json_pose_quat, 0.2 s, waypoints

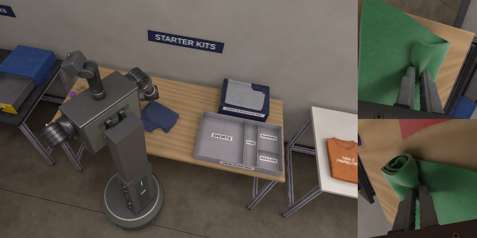R 488 -155 28, 63 38 -67, -58 -34 -74, 8. L 412 -3 30, 63 38 -67, 58 35 74, 9. Base. Camera -761 376 1681, 36 -46 -81, -74 -67 5
{"right": {"position": [0.488, -0.155, 0.028], "rotation": [0.353, -0.795, 0.452, -0.197], "gripper": 0.008}, "left": {"position": [0.412, -0.003, 0.030], "rotation": [0.198, 0.449, 0.797, 0.352], "gripper": 0.009}, "base": [0.000, 0.000, 0.000]}

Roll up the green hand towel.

{"right": {"position": [0.487, -0.155, 0.031], "rotation": [0.346, -0.798, 0.454, -0.192], "gripper": 0.020}, "left": {"position": [0.410, -0.004, 0.032], "rotation": [0.193, 0.451, 0.800, 0.345], "gripper": 0.021}, "base": [0.000, 0.000, -0.001]}
